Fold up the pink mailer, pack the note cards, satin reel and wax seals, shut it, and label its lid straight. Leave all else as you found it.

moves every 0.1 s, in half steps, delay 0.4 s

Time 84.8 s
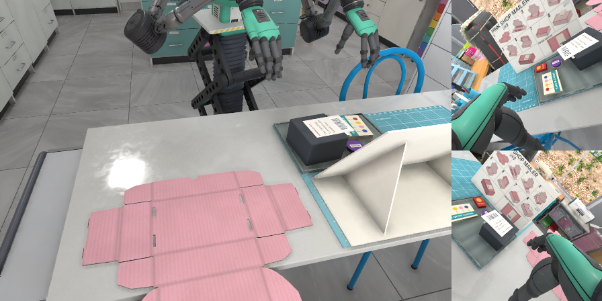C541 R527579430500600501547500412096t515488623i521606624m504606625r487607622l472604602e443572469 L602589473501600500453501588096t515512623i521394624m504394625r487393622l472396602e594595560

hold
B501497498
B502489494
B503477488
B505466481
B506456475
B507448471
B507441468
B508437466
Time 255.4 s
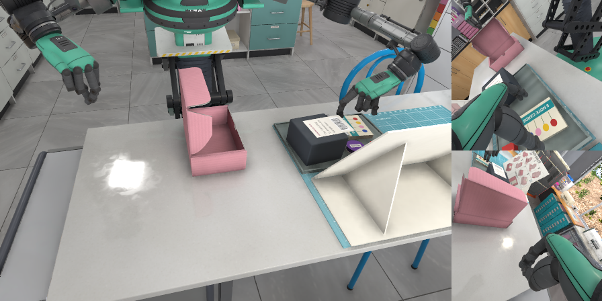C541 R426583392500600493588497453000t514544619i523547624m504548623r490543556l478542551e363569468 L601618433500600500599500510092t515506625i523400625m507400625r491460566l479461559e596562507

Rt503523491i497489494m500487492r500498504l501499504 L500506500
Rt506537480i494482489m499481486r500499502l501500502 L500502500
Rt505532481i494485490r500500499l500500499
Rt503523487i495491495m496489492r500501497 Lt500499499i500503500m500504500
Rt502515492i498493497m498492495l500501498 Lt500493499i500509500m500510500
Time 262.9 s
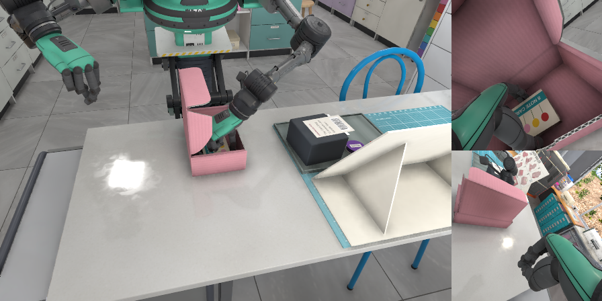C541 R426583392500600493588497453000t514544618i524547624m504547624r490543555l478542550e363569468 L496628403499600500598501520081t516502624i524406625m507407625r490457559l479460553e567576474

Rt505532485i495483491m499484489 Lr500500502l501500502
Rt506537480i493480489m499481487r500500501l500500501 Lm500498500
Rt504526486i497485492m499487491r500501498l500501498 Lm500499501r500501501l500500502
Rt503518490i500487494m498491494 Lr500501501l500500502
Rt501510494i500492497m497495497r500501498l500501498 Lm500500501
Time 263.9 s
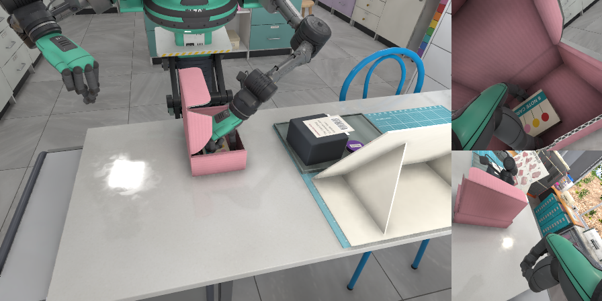C541 R426583392500600493588497453000t515544618i523549625m503545623r490543556l478542550e363569468 L496628403499600500598501520082t515501624i524406625m506403626r490460566l479461559e567576475

Rt503524491i497490495m499488492l501498504 L511414503
Rt506538480i495483490m498481486l501500502 L527434507
Rt505530484i496488493m497486491r499501498l500501499 L550454510m500501500
Rt504521489i497492495m496490494 L578470514e546480531
Rt503512494i499495498m497494497l500501498 L599480518500498500500t500499500
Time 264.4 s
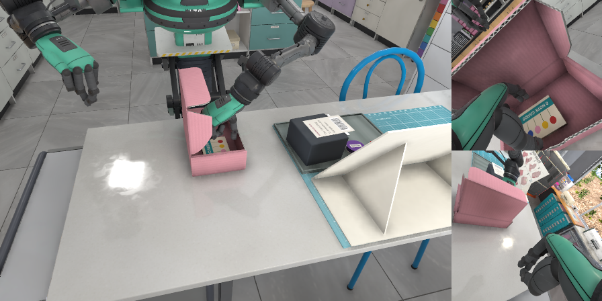C541 R426583392500600493588497453000t514537620i523546624m505548624r490542557l478541552e363569468 L497615403500600500598500520081t515501624i524406625m507404626r490460566l479461559e568572474

Rt501504498i501499500m497498499r500501498l500501498 L612484517500492500500t500495500i500505500m500505500
Rt500495501i501503502m497502501r500501498 L618484514502484499500
Rt500489503i501505502m501504503r500501498 L618480507502474499500t500495500i500505500m500505500
Rm501504502r500500501l501499501 L618476502502468499500t500496500i500502500m500502500e543476553
Rt501503499i499498499m500498498r500499504l501498503 L617476498502464499500t500485500i500507500m500507499r500500498l500500498e538472549
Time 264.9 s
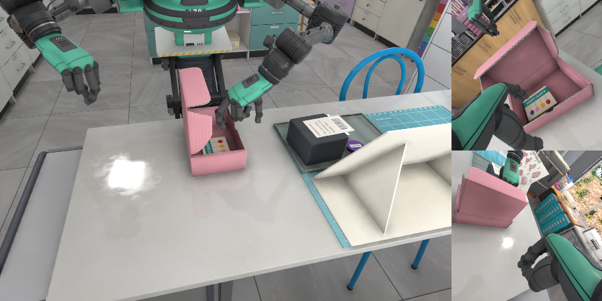C541 R426583392500600493588497453000t515544618i524547625m504547624r490543556l478542551e363569468 L518605407500600499597500523078t515499624i524407625m507406626r490460566l479461559e581566483

Rt503524490i496488494m499488492 L619476497500464500500t500495500i500502500m500502500r499500500l501500500
Rt506538479i494481489m498481487r500499502 L619488497500462500500t499502500i500499500l500500501
Rt505530484i496487492m497486491r500501498l500501499 L619498497500462500500i500497500m500498500r500500501l500500501
Rt504521489i497491494m496491494l500501498 L619508497502462499500t500505500
Rt502512494i499494497m497495497 L619514497502462499500
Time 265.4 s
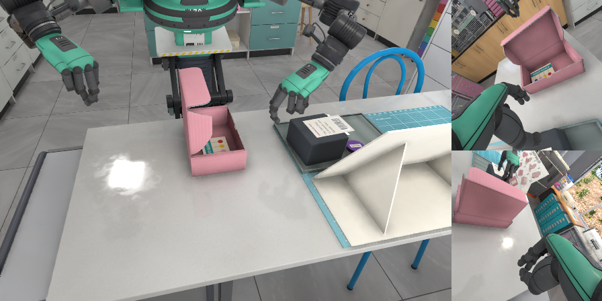C541 R426583392500600493588497453000t515538620i524547625m505549624r490543557l478541552e363569468 L546599407500600500589500546059t516488625i523415625m507414625r490460565l479461559e591562494

Rt500504498i500497500m497499500r500501498l500501498 L620520499499464498500
Rt499495501i500503502m497502502r500501498l500501498 L620522499499464498500e508492521
Rt499489503i501504502m501505503 L590514498499472498500
Rr500499501l501499501 L541506499500486500500
Rt501503500i499497499m500498499r500498504l501498504
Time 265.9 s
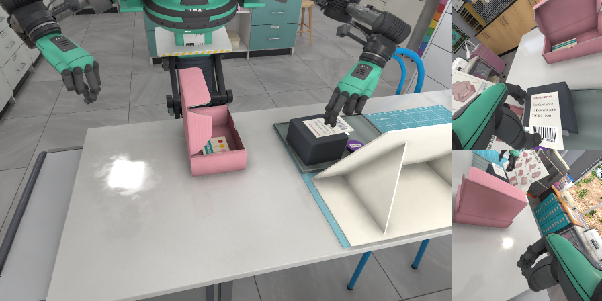C541 R426583392500600493588497453000t516544618i525547624m505547623r490543556l478542551e363569468 L578600406499600501567500574066t515494625i524412625m507413625r490460566l479461559e596559504

Rt503523490i496488494m499488492
Rt506537479i493481489m498480486
Ri494484490m497484488r500501499l500501500
Rt504524487i496490494m496489493r500501497l500501498 L498500501499496498500
Rt502515492i498493496m498493496 L499506503499478498500
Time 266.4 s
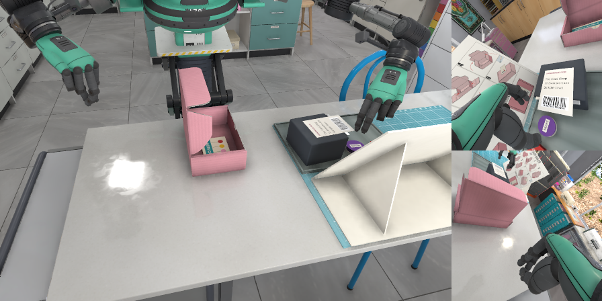C541 R426583392500600493588497453000t515538620i524549625m505549625r490542557l478541552e363569468 L593603406499600500555500584066t515494624i524412625m507413625r490460566l479461559e597558507

Rt501507496i502495498m497497499l500501498 L501516506500462500500
Rt501500499i505498500m497501501r499501498l500501498 L501528506500460500500
Rt499490502i502504502m499505503r499501498 L500538504500468500500
Rt499489503i501505502r500501500l501500500 L500554504500480500500
Ri500503501r500499503l501499502 L499564503500490500500
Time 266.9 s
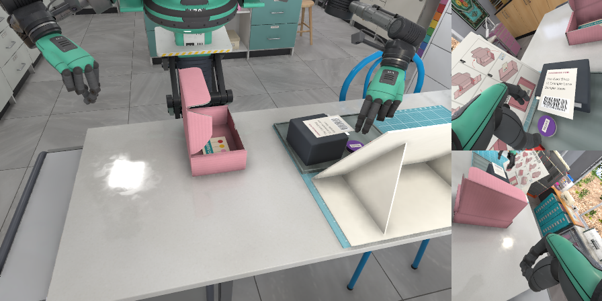C541 R426583392500600493588497453000t515543619i521549624m506546623r490543556l478541551e363569468 L593604406500600500546500589066t515494624i524412625m507413625r490460566l479461559e597558509

Rt502514496i497492497m500492496r500498504l501498504 L500564500
Rt505532485i494483491m499484489 L500556500
Rt506537480i494481489m499481487r500500501l500500501 L501544502
Rt504527484i496485491m499488491r500501498l500501498 L501530502
Rt502518490i498488494m498492495 L498516501
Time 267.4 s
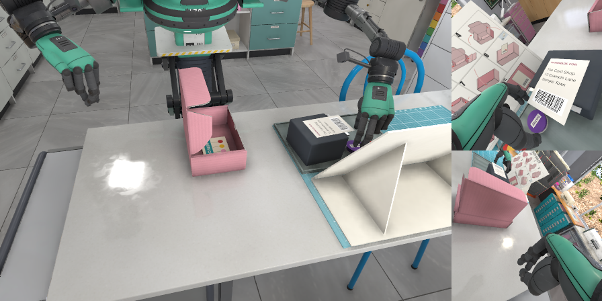C541 R426583392500600493588497453000t515536620i524549625m504550625r490543557l478541552e363569468 L593619407500600500526500597066t515494624i524412625m507413625r490460566l479461559e598561513

Rt501510494i500492496m498495497r500501498l500501498 Lt500497500i500503500m500503500
Rt500502498i501496499m497499500r500501498l500501498 L500502500t500491500i500509500m500509500
Rt498494501i502501501m498503502r500501498 L500500500t500488500i500512500m500512500
Rt498488503i501505502m501506504r500501498l500501499 Lt500489500i500512500m500512500
Rr500499501l501499501 Lt500490500i500512500m500512500
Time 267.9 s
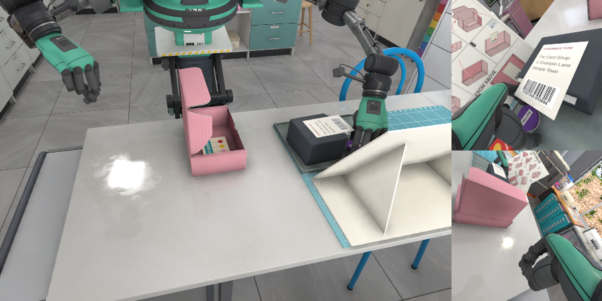C541 R426583392500600493588497453000t516544619i522549625m507546622r490543556l478541551e363569468 L593626407500600500526500596066t515494624i524412625m507413625r490460566l479461559e597563513

Rt500502500i499497499m501498499r500498504l501498503 Lt500498500i500504500m500504500
Rt503523491i496487494m500488492l501498504 Lt500495499m500502499r500500499l500500499
Rt506537480i493479489m499481486l501500502 Lt501486497i499502499m499505498r500500497l501500497
Rm497484488r500501499l500501500 Lt501480496i499506498m499508497
Rt504523487i496490494m496488492r500501497l500501498 Lt501483496i499507498r500500497l501499497
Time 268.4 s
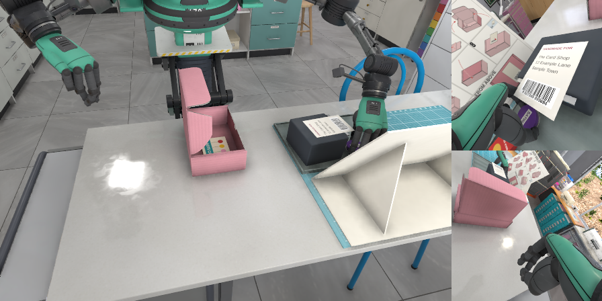C541 R426583392500600493588497453002t514535620i525552626m504551626r490543555l478542550e363569468 L593626407500600500526500596041t515482625i524428626m507425626r490460566l479461559e597563512

Rt503515492i498493497m498492495 Lt500487498m500510498r500500497l501500498
Rt501507496i501496498m497496498r500501498l500501498 Li500507499l500500498
Rt500499499i504499500m497500500r500501498l500501498 Lr500500497l500500498
Rt499491502i502504502m498504503r500501498 Li500506499l500500498
Rt500489503i502505502r499500500l501500500 Li499505499r500499497l500499498
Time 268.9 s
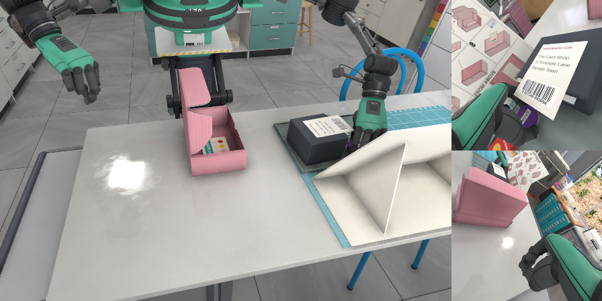C541 R426583392500600493588497453000t514543619i520548624m507547623r490543556l478542551e363569468 L593626407500600500526500596038t516480624i523429625m506425625r490460562l479460556e597563513

Rr500499503l501499503 L500500500
Rt502514495i498492496m499492495r500498504l501498504
Rt504532485i494483492m499484489 Lt500486497r499499498l500499498
Rt506537479i493481489m499481486r500500501l500500501
Rt504525486i495486492m499488492r500501498l500501498
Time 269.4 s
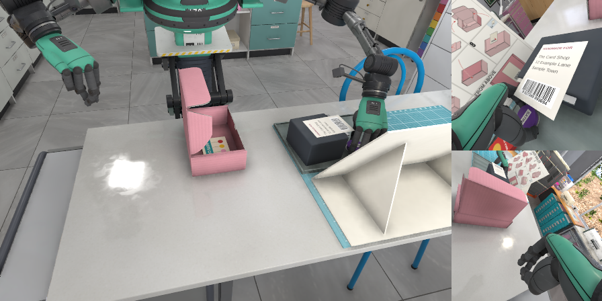C541 R426583392500600493588497453002t514534621i525552626m505551626r490543555l478542550e363569468 L593626407500600500526500596038t516481624i524430625m506426625r490459558l479460553e597563512

Rt502516491i498488494m498492495 Lr500498499
Rt500509495i499492497m498496498r500501498 L503492501
Rt498501499i498498500m497500501r499501498l500501498 L510466506
Rt497493502i499503502m498503503r499501498 L518438508
Rt498487504i500505502m501506504 L518418508e510468513
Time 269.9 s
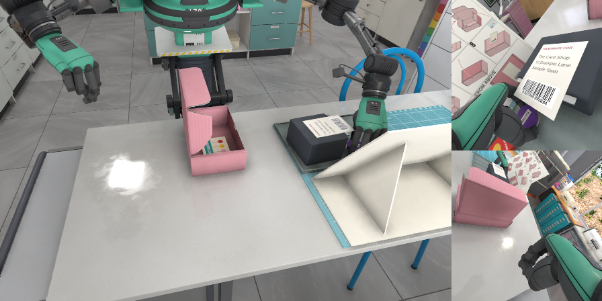C541 R426583392500600493588497453000t516546618i523548624m506545622r490543557l478541552e363569468 L593626407500600500526500596038t515481624i524430625m506426625r490459556l478459551e597563512

Rr500499501l501499501 L510412508e510466513
Ri500501500r500499503l501499503 L486416508
Rt502515494i497491496m499492495r500498504l501498504 L458428511500504500500
Rt505533484i494483491m499484489r500499503 L426448516500512500500
Rt506537479i494483490m499481486r501500500l501500500 L404470522501522502500t500484497i499506499m500510497
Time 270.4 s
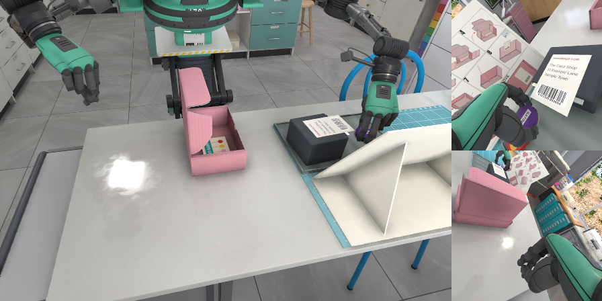C541 R426583392500600493588497453000t514538620i525551626m505549625r489544555l478543550e363569468 L597613409500600500526500597038t515481624i524430625m506425625r490457556l478459551e599559515

Rt505528485i496487492m500488491r500501497l500501498 L392490529501536502500t500482497i499507499m500511497
Rt503519490i498489494m498491494 L386504535501548502500t500480496i499508499m500512497
Rt501511494i500493497m498495497l500501498 L384510536500554500500m500512496
Rt500503498i502496499m497498500r500501498l500501498 L383512534501556502500m500513496
Rt499495501i504500501m498502502r500501498 L383512534501556502500e493514472
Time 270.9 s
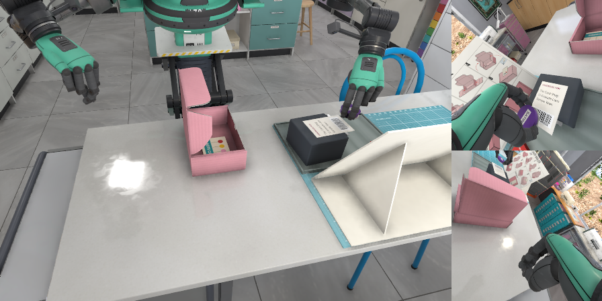C541 R426583392500600493588497453000t515544619i522547624m506546623r490542558l479541552e363569468 L577599414500600500541500591038t515480624i524430625m506425625r490457556l478459551e600554518

Rt498488503i501504502m501505503l500501499 L384516536501556502500e490516467
Rr500500501l501499501 L384518536501556502500e486524462
Rm501503501r500499503l501499503 L384520536501556502500t501484497i499506499m500511497e481528453
Rt502515494i497492496m500492495r500498505l501498504 L386522535501556502500t501486497i499505499m500510497e477530446
Rt505533484i495484491m499484489r500499503 L398518532500552500500t500487498i499504499
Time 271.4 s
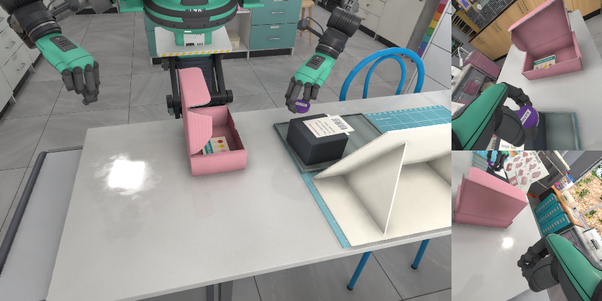C541 R426583392500600493588497453000t515542619i525549625m504547624r490543554l478542550e363569468 L550602422501600500576500565038t515480624i524430625m506426625r490457556l478459551e599557515

Rt506537480i494482489m499481487r499500500l501500500 L438510521500532500500
Rt505528485i497486492m499486491r500501497l500501498 L478502506
Rt503520490i499489495m497490494 L498498501t501485497i499505499
Rt502511494i500494497m498494496r500501498l500501498 Lt501486497i499504499
Rt500504497i503497499m497498499r500501498l500501498 L490500499
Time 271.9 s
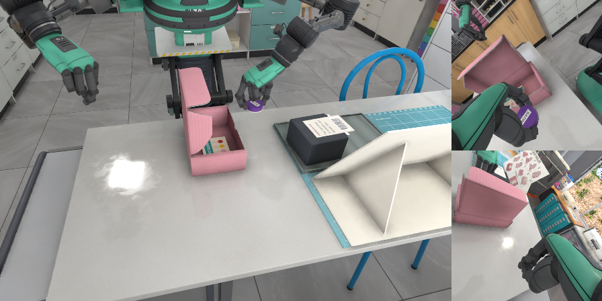C541 R426583392500600493588497453000t514543619i521546624m506547623r490542559l479541553e363569468 L520607432501600500598499520038t515481624i524430625m506426625r490457556l478459551e593564501

Rt500495501i505501501m497502501r500501498 L450500490
Rt499489503i502505502m501505503l500501499 L412500480
Rr500500501l501499501 L398502477t500485497i499505499
Rt500502499i499497499m500498499r500499504l501498503 L404508480t500483497i499506499m500511497
Rt503524490i496488494m499487492r500498504l501498504 L424518485t501481496i499507498e461512453
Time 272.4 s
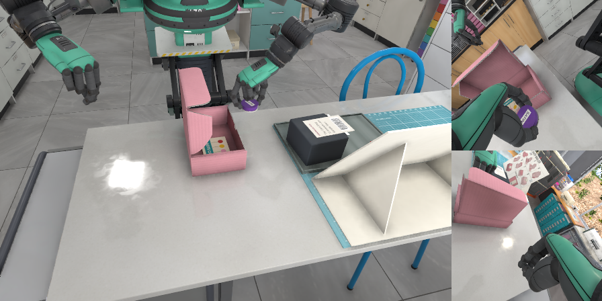C541 R426583392500600493588497453000t514544618i524547624m504547623r490543555l478542550e363569468 L518607431500600500598500520038t515481624i523430625m506426625r490457556l478459551e593565500

Rt506538479i494481489m499480486r500499502l500500502 L446530490t501480496m500512496
Rt506532481r499500499l500501500 L469546495
Rt504523487i497490494m496488492r500501497l500501498 L485560498
Rt504515492i499494497m498491495 L495564499t500487498i500504500m500509498
Rt502507496i501497499m497495497r500501498l500501498 L500560500
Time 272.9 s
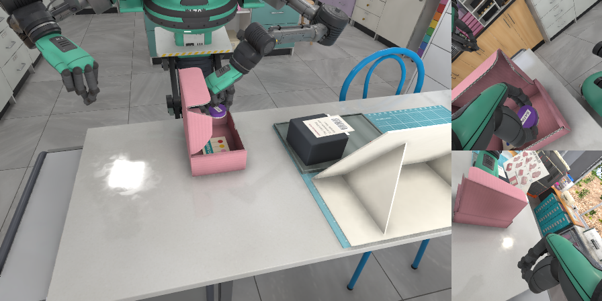C541 R426583392499600493588497453000t514541619i523545624m508547624r490542558l478541553e363569468 L495610426501600501598499520038t515480624i523430625m506426625r490457556l478459551e582570485

Rt501499500i503500501m497499500r500501498l500501498 L501546502
Rt500490502i502505502m498503502r499501498 L500528500m500510497
Rt500489503i501505502r499500500l501500500 L500514500
Rr500499503l501499502 L500506500t500490498i499503499m500507498
Rt502514495i498493497m500492495r500498504l501498504 Lt500497500i500501500m500502500
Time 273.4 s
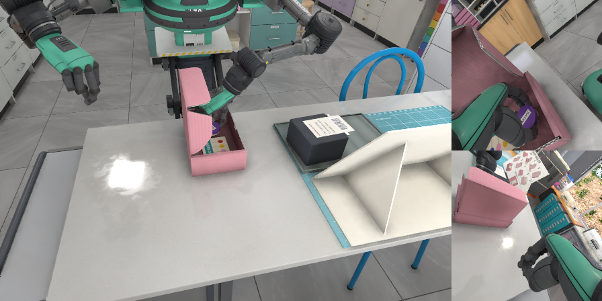C541 R426583392500600493588497453000t514544618i524546624m505548624r490543555l478542550e363569468 L492625426500600500598499520038t515481624i524430626m506426625r490457556l478459551e578576484

Rt505532485i495483491m499484489r500499503 Lt500501500i500499500m500499500
Rt506537480i493480489m499481487r500500501l500500501 Lt500501500i500498500m500498500
Rt504526486i497485492m499487492r500501498l500501498 Lt500501500i500497500m500497500
Rt502518490i500487494m497491495 Lt500502500i500496500m500497500
Rt501510494i500492496m497495497r500501498l500501498 Lt500506500i500490500m500493500r500501502l500501501
